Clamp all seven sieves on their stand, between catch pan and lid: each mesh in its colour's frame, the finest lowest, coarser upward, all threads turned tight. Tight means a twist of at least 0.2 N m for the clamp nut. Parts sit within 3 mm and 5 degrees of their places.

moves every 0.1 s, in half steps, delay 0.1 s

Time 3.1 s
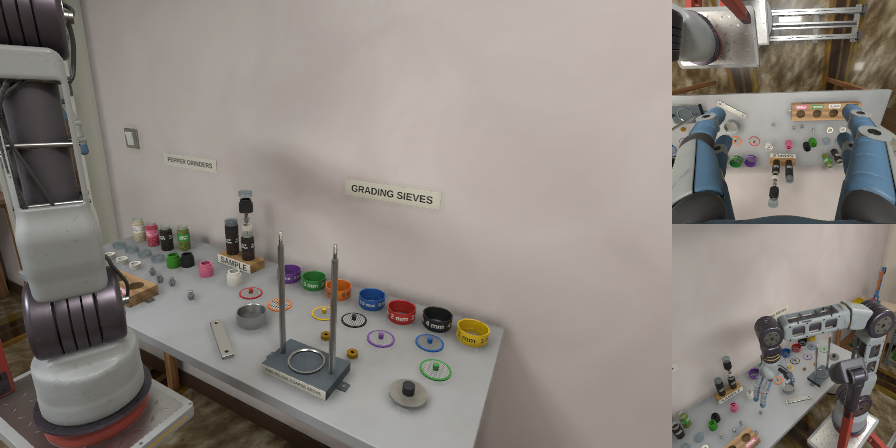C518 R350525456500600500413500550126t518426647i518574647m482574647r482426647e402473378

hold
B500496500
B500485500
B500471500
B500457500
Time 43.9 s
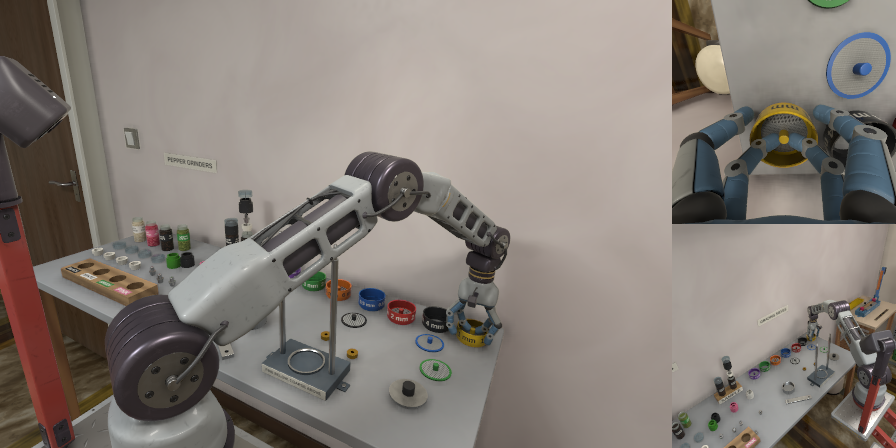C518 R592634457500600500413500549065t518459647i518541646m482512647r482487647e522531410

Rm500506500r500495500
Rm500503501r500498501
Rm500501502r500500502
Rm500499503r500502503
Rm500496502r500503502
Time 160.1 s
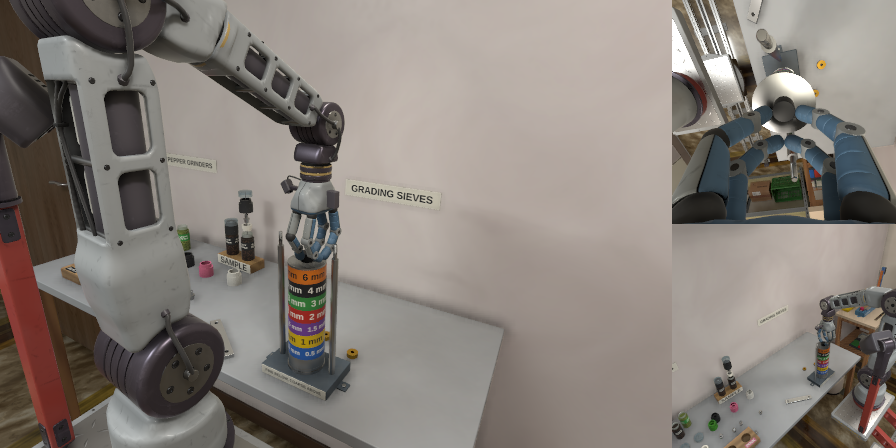C518 R493568423500600500563500578025t519480647i518521647m482508643r482492643e441473351

R518486536i500507500m500517503r500483503
R527496553i500504500
R537500572m500508501r500492501
R541502581m500504501r500496501
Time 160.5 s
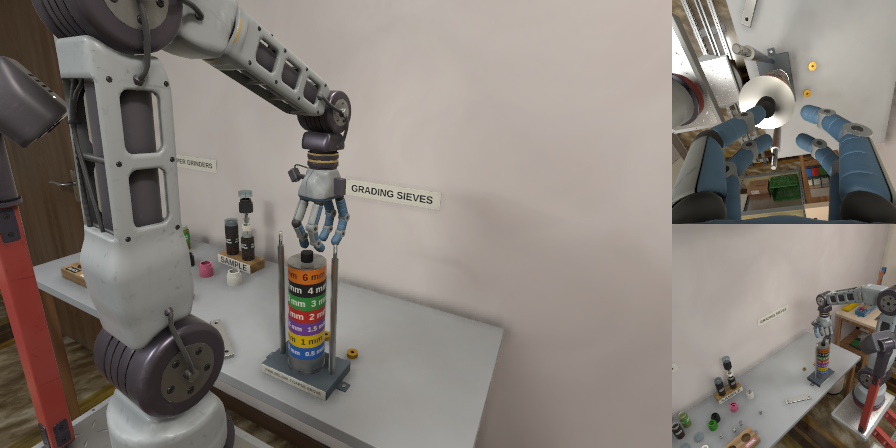C518 R497564430500600500563500578039t519472647i518527647m482523646r482476646e445473357

R532508576
R517512563
R497522549501502498500
R480536539
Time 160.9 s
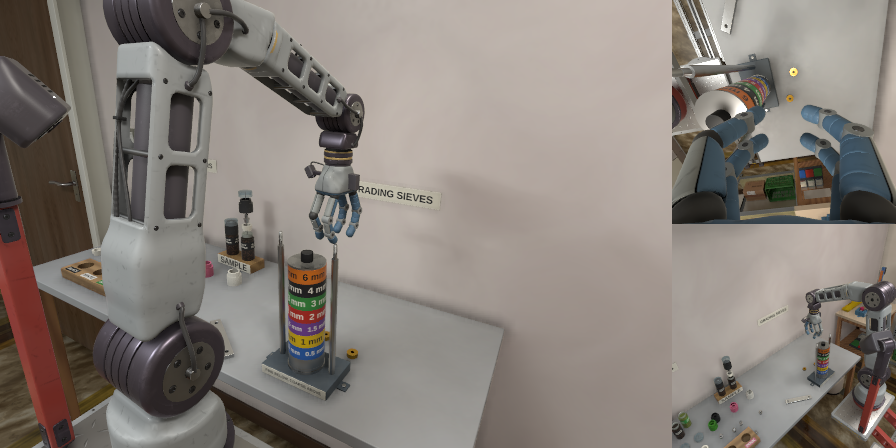C518 R503565445500600500563501578039t519472647i518527647m482527647r482472647e454474370

R456550528500504500500
R439564522502506501500
R427570518502506501500
R424572516500506500500
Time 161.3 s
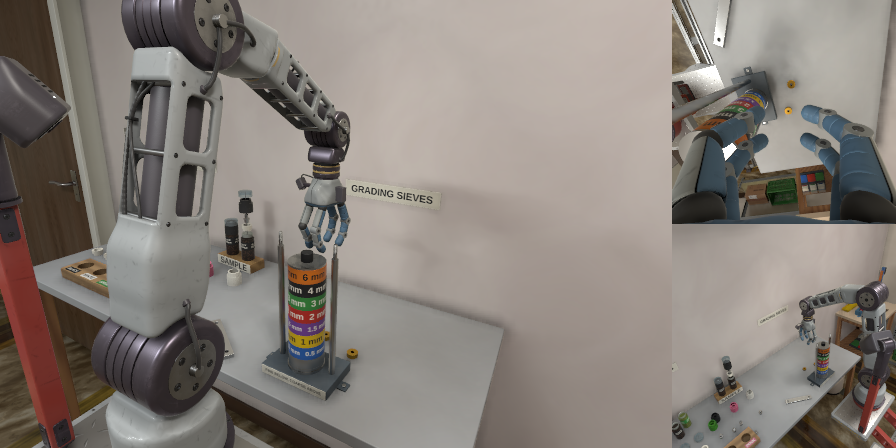C518 R495575452500600500565500576039t519472647i518527647m482527647r482472647e455475376

R422574515500506500500
R423574513502508501500
R422574511502510501500
R423574509500510500500
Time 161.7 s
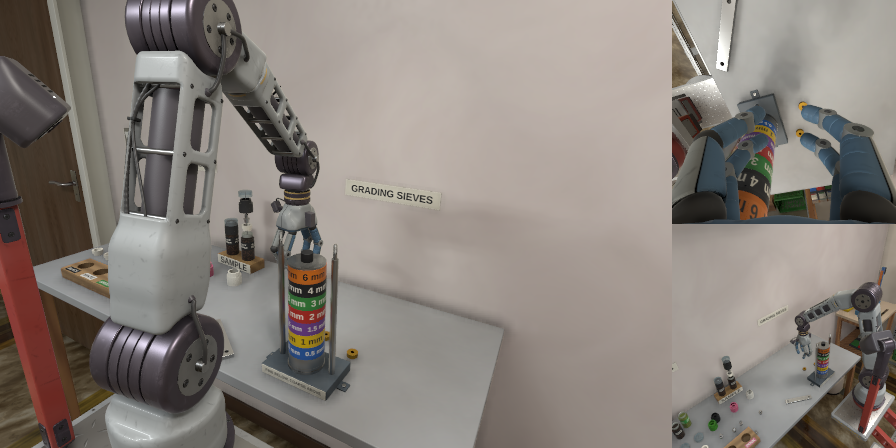C518 R479591455500600500569500573039t519472647i518527647m482527647r482472647e453476382

R422574503500514500500
R420572498502518501500
R419570492502520501500
R419568488500520500500
